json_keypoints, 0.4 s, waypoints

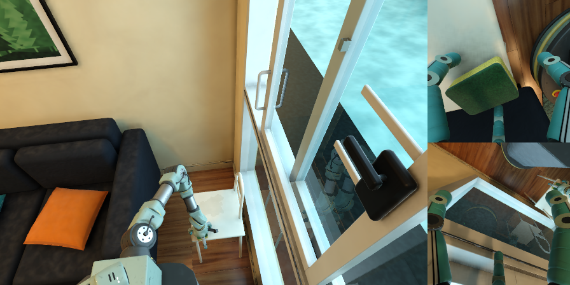R 422 -98 1190, 0 0 -100, 0 100 0, 142, tips 0 -82 147, 71 41 147, -71 41 147. L 234 413 477, 0 0 -100, 22 -98 0, 122, tips 0 70 147, 60 -34 147, -59 -34 147. Camera 324 -108 1936, 3 64 -77, 99 -10 -5
{"right": {"points": [422.6, -97.5, 1309.6, 422.4, -178.6, 1189.6, 422.3, -16.5, 1189.6], "thumb": [0.0, -81.8, 146.7], "index": [70.7, 40.8, 146.7], "middle": [-70.7, 40.8, 146.7]}, "left": {"points": [234.2, 412.6, 597.1, 249.7, 343.5, 477.0, 219.0, 482.2, 477.2], "thumb": [0.0, 70.0, 146.7], "index": [59.6, -34.3, 146.6], "middle": [-59.1, -34.3, 146.6]}}

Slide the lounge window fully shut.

{"right": {"points": [422.6, -97.5, 1309.5, 422.6, -178.5, 1189.5, 422.5, -16.4, 1189.6]}, "left": {"points": [227.4, 427.8, 644.8, 244.8, 360.6, 531.5, 208.5, 468.0, 519.6], "thumb": [0.0, 55.6, 146.8], "index": [46.1, -26.3, 146.6], "middle": [-45.6, -26.4, 146.6]}}
